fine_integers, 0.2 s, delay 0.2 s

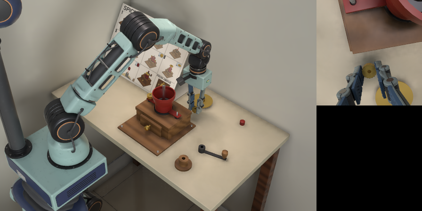R 573 -88 62, 0 -1 -100, -9 100 -1, 25. Base. Camera -498 -915 1240, 54 52 -66, 70 -72 0
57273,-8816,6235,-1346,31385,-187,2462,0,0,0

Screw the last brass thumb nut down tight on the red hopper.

56314,-8806,12364,-9472,30035,-87,149,0,-1,0
